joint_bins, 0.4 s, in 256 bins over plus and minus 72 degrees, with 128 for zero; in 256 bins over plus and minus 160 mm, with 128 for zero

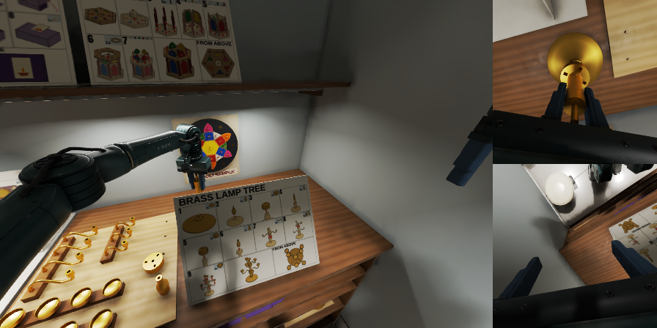R joints 157 70 -125 100 -64 115 -151, 349 -401 416, -1 0 -100, 0 100 0, 110. L joints 93 20 -96 47 -85 88 -163, 627 196 183, 1 0 -100, 17 99 0, 27. Torso joints 411. Base. Head 1 29. Camera 120 1 565, 87 2 -49, 2 -100 0

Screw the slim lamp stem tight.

128 128 128 128 128 128 128 255 128 128 128 128 128 128 128 90 128 128 128 128 128 128
